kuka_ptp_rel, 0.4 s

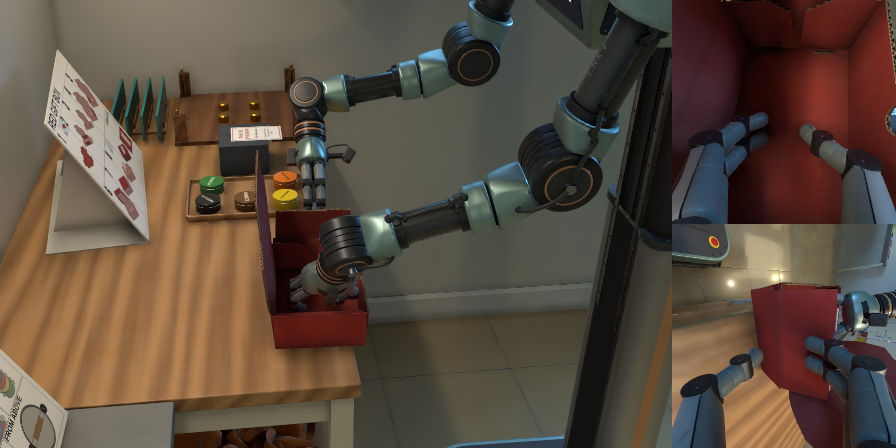R joints 11 9 67 58 -84 -100, 468 -134 95, 2 75 -66, 2 66 75, 45, tips 0 -31 146, 12 30 147, -12 30 147. L joints 10 -8 62 30 -65 -9, 475 31 23, 14 -58 -80, -99 -7 -12, 33, tips 0 26 145, 12 -25 147, -12 -25 146. Torso joints 915. Base. Camera 554 1179 834, -8 -86 -50, -100 10 0

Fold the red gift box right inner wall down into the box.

R: PTP_REL {A1 -0.40, A2 -5.21, A3 2.20, A4 -8.93, A5 0.97, A6 3.09}
R: GRIP(45.6)
L: GRIP(38.0)
